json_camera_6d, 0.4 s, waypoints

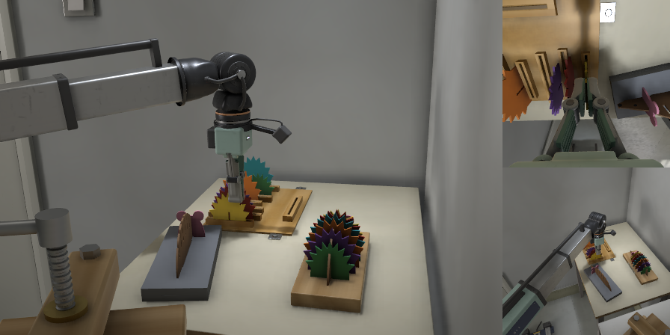R -28 50 1003, 3 96 29, -26 28 -92, 2. Base. Camera 401, -3 -96 -28
{"arm": {"position": [-0.028, 0.050, 1.003], "rotation": [0.966, 0.044, -0.256, -0.258, 0.285, -0.923], "gripper": 0.002}, "base": [0.000, 0.000, 0.000]}

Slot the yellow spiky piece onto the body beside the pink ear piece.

{"arm": {"position": [-0.031, 0.011, 0.989], "rotation": [0.965, 0.045, -0.258, -0.260, 0.283, -0.923], "gripper": 0.000}, "base": [0.000, 0.000, 0.000]}
